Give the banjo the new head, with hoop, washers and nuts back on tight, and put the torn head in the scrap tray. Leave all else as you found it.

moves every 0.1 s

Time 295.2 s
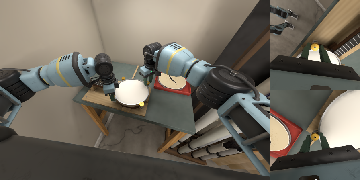C548 R518611366500600500424499435031e561551301 L466610337500600500467500594032e396558306

R500500500500442500500 L500499500500442500500
R500499500500441500500 L500500500500441500500
R500500500500441500500 L500500500500441500500e500502500
R500500500501441500500 L500500500500442501500
R500500500501442500500 L500500500500442501500
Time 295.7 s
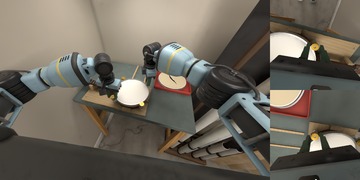C548 R518611366500600500513500401031e561551301 L466610337500600500403500524032e396560306

R501499500500442500500 L500500500501442500500
R500500500500441500500 L500501500501442500500e500503499
R499500500500441500500 L500500500500441500500
R500500500500442499500 L500500500500441500500
R500501500500442499500 L500500500500442501500e501504500
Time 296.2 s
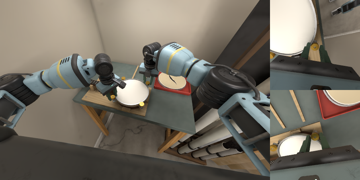C548 R519611366501600500597499477031e561551301 L466610337500600501443500418032e397563305

R500500500500442500500 L500500500500442501500
R500500500500450500489 L500500500500450500489
R500499500500490500500 L500500500500490500500
R500500500500534500500 L500500500500534500500e499495500
R500500500500555500500 L500500500500555500500
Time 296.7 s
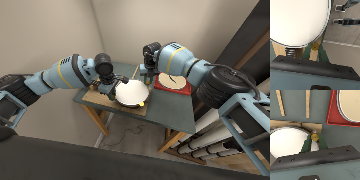C548 R519612366500600500600500493025e561551302 L466610337500600500458500409025e397564305

R500500500500558500500 L500500500500559499500
R500500500500558500495 L500500500500558499494
R500500500500559500500 L500500499500558500500e498493501
R499500500500559501500 L500500499500559500500
R499500500500558501500 L500500499499559500500
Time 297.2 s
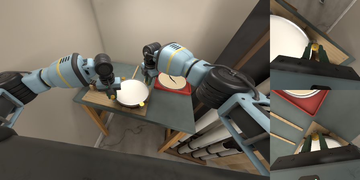C548 R519611366500600500539500408025e560551301 L466610337500600501400500497025e396561306

R499500500500558500500 L500500499499558500500
R499500500500559500500 L500500499499558499500e499494501
R499500500500559500500 L500500499499559499500
R499500500500558500500 L500500499499559499500
R499500500500558500500 L500500499499559500500
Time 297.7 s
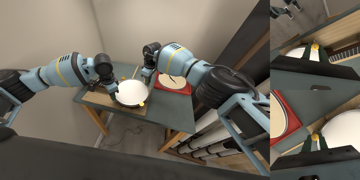C548 R518611366500600499436500423025e560551301 L466610337500600500452500588025e396559306

R499500500500558500500 L500500499499558500500e500495501
R499500500501559500500 L500500499499558499500
R499500500501559500500 L500500499499559499500
R499500501500558500500 L499500499499559499500e500495500
R500500501500558501500 L499500499499558500500
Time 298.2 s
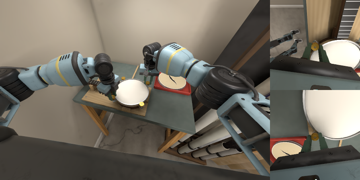C548 R518612366500600500402500522025e560552302 L466611337500600500556500583025e396557306

R500500500500559500500 L499500500500558500500
R500500500500559500500 L500500500500558500500
R500500500500558500500 L499500500500559500500e500496501
R500500500500558500500 L499500500499559500500
R500500500500559500500 L499500500499558500500
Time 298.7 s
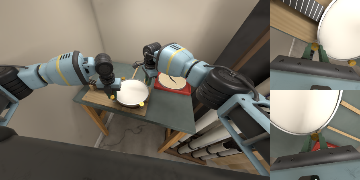C548 R518612366500600500465500594025e561552301 L466610337500600500600500498025e396555307

R500500500500559500500 L499500500500558499500
R500500500500558500500 L500500500500559499500e499495500
R500500500500554500500 L500500500500554499500
R500500500500534500500 L500500500499534500500
R500500500500512500500
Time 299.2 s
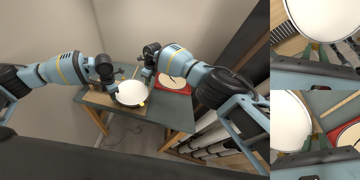C548 R518612366500600500557500582025e561552301 L466610337499600500556500417025e396554307

R500500500500502500500 L500500500500502500500
hold
R500500500500496500510 L500500500500496500510
R500500500500477500507 L500500500500477500506
R500500500500456500500 L500500500500457500500
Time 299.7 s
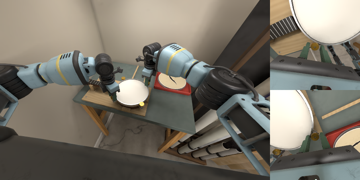C548 R518612366500600500545500589034e561552301 L466610337499600500567500425035e396554307

R500500500500447500500 L500500500500447500500e499501499
R500500500500446500500 L500500500501445500500
R500500500500445500500 L500500500501445501500
R500500500500445500500 L500501499500445501500
R500500500500445500500 L500500500500445500500e500501500
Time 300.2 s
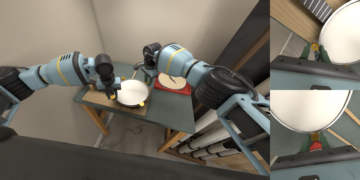C548 R518612366500600500439500579032e560552301 L466611337500600500596500528031e396556307

R500500500501445500500 L500500500500445500500
R500500500501445500500 L500499500500445500500
R500499500500445500500 L500500500500446500500
R499500500500445500500 L500500500500446501500e500501500
R500500500500445500500 L500500500500445501500
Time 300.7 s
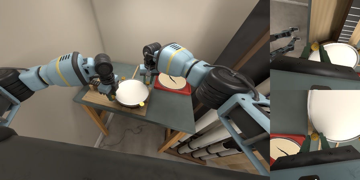C548 R518612366500600500400500498032e561552301 L466611337500600500535500594031e396557306

R501500500500445500500 L501500500500445500500
R500500500500445500500 L500500500500445500500
R500500500500445500500 L500500500500445501500e500501500
R500500500500444500500 L500500500500445501500
R500500500500444500500 L500500500500446501500
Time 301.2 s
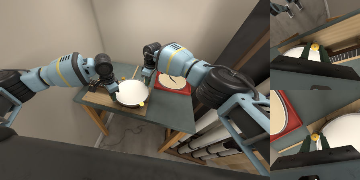C548 R518612366500600499461499408032e560552301 L466611337500600500430500571031e396559306

R500500500501445500500 L500500500500446500500
R500500500501445500500 L500500500501445500500e500502500
R501500501500445500500 L500500500500445501500
R500500500500445499500 L500500500500445500500
R500500500500453500468 L500500500500453500469
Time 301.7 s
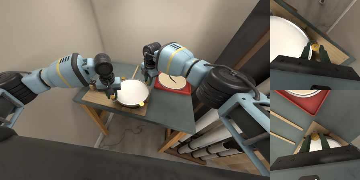C548 R518611366500600500558500419032e561551301 L466610337500600500403500478031e396561306

R500500500500492500500 L499500500500491500500
R500500500500533500500 L500500500500532500500e500494501
R500500500500552500500 L500500500500552500500
R500500500500556500500 L500500500500556500500
R500500500500556500500 L500501500500555499500
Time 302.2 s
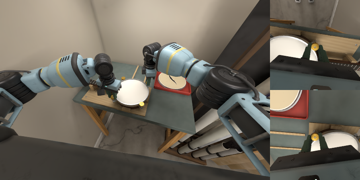C548 R519612366500600500495500400025e560551301 L466610337500600500410500543024e396560306

R500500500500556500500 L500501500499555499500e499495500
R500500500500556500500 L500501500499555500500
R499500500500556501500 L500501500500555500500
R499500500500556501500 L500501500500556499500
R500500500500556500500 L500501500499556499500e499496501
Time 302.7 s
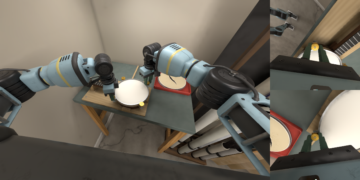C548 R518612366500600500411500455025e560552302 L466610337500600500491500600024e396558306

R500500500500556500500 L500501499499555499500
R500500501500556501500 L500501499499555500500
R500500501500556501500 L500501499499556500500
R500500501500556501500 L500501499499556500500e500495500
R500500501500556501500 L500501499499556500500
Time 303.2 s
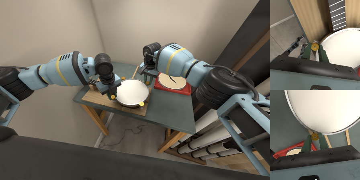C548 R518612366500600500417500555025e561552302 L466611337500600500582500558024e396556307

R500500501500556501500 L500501499499555500500
R500500501500555500500 L500501499499553500500
R500500500500552500500 L500501499499551500500
R499500500500548500500 L500501499499548500500e500495501
R500500500500545500500 L500501499499544500500
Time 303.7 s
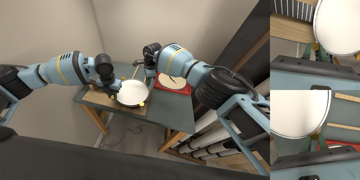C548 R518612366500600500496500600026e560552301 L466611337499600500595501467025e396555307

R500500500500542500500 L500501499499541500500
R500500500500539500500 L500501500499539499500
R500500500500535500500 L500501500500536499500
R500500500500531500500 L500500500500531500500
R500500500500519500500 L500500500500518500500
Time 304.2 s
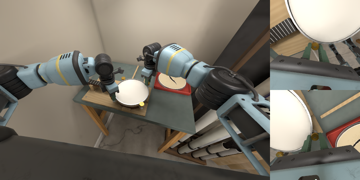C548 R518612366500600500556500583025e561553301 L466611337499600500558500418025e396554307

L500500500500507500500
hold
hold
R500500500500497500510 L500500500500497500510
R500500500500489500506 L500500500500490500507
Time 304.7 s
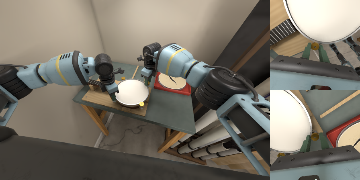C548 R518612366500600500557500582030e561553301 L466611337499600500557500418027e396554307

R500500500500471500500 L500500500500472500500e500498500
R500500500500454500500 L500500500500454500500
R500500500500448500500 L500500500500448500500
R500500500500452500469 L500501500500452501469
R500500501500471500500 L500500500500470501500
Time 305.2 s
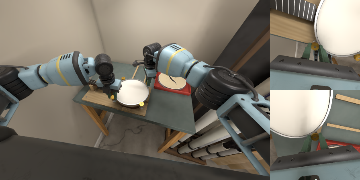C548 R518612366500600500484500599026e561552301 L466611337500600499598500479026e396555307

R500500501500489500500
hold
R500500500501501500500
R500500500501506500500 L500500501500505500500
R500500500500512500500 L500500501500512500500
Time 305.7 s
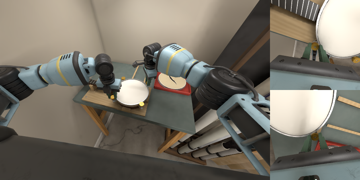C548 R518612366500600500480500598024e561552301 L466611337500600499599500484025e396556307

R500500501500518500500 L500500500500518500500e499496501
R500500501500521500500 L500500500500521500500
R500500501500523500500 L500500500500522500500
R500500501500525500500 L500500500500523499500
R500500501500525500500 L500500500500524499500
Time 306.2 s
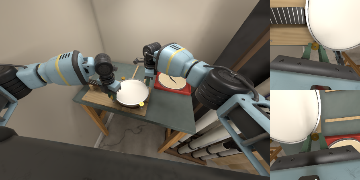C548 R518611366500600500518500598025e560552301 L466610337500600500586500448025e396554307

R500500501501524500500 L500500500500524500500
R500500501501523500500 L501500500500524500500
R500500500500522500500 L501500500500522500500
R500500500500519500500 L501500500500519500500
R500500500500516500500 L500500500500515500500e500496500
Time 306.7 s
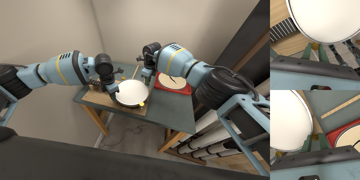C548 R518611366500600500551500586025e561552301 L466610337499600500562501421025e396554307

R501500500500510500500 L500500499500509500500
hold
hold
R500500500500501500517 L500500499500501500518
hold
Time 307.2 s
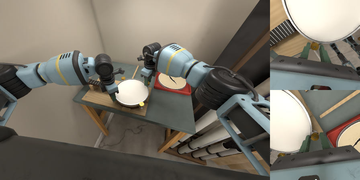C548 R518612366500600500558500582040e560553301 L466611337499600500556501417040e396553307

L500500500
hold
R500498500 L500498501
R500488500 L500488500
R500477499500498500538 L500477500500498500538
R502472490500486500500 L502473500500485500500
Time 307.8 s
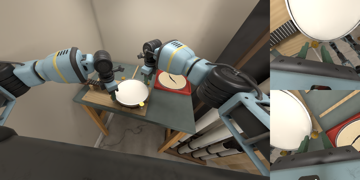C548 R518607366500600500557500582047e561550301 L466606337499600500556501417048e396551307

R504473480500472500500 L504474500500472500500
R507472474500466500500 L506472500500467500500
R507469471500465500500 L506468501500466500500e505483503
R507468470500466500500 L506466500500465500500e506480503
R506468470499466500500 L506466500500465500500
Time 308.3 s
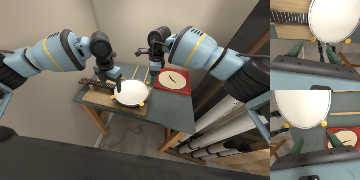C548 R521592354500600501508499600080e579542300 L469591337500600500590500457080e398543308

R506471472499465500500 L505470500500466501500
R505475477499468500500 L504476500500468501500
R503485487499480500500 L503487500500480500500
L500496501500493500500
R500500500 L499500501
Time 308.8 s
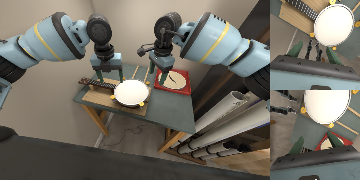C548 R524580343500600500458500591080e586538298 L471579337500600500600500507080e401539310

hold
hold
hold
L500501500
hold
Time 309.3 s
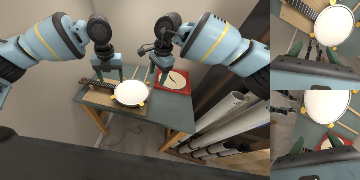C548 R524580343500600500459500591080e586538298 L471579337500600500600500506080e401539309

hold
hold
hold
hold
hold
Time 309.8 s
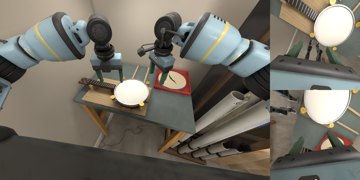C548 R524580343500600500459500591080e586538298 L471579337500600500600500506080e401539309

hold
hold
hold
hold
hold
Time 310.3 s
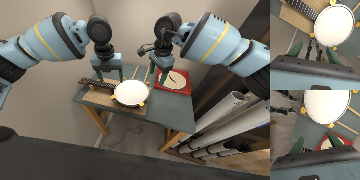C548 R524580343500600500459500591080e586538298 L471579337500600500600500506080e401539309

done
